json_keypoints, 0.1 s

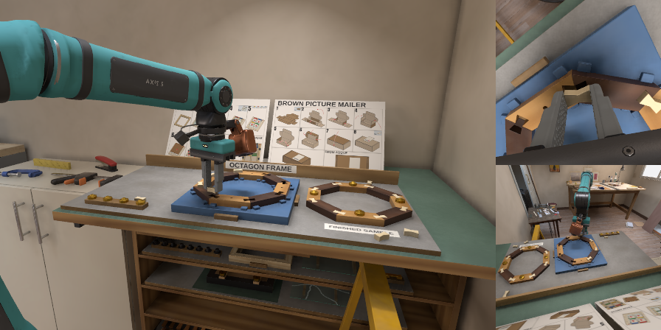R 494 -54 81, 0 0 -100, 17 98 0, 27. Base. Camera -138 -461 338, 87 42 -26, 44 -90 1
{"arm": {"points": [493.7, -54.8, 200.6, 489.6, -77.4, 80.5, 497.8, -31.2, 80.7]}, "base": [0.0, 0.0, 0.000]}

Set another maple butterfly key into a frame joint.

{"arm": {"points": [492.5, -58.3, 196.3, 491.0, -68.4, 76.3, 494.8, -48.8, 76.2]}, "base": [-0.2, 0.1, 0.000]}
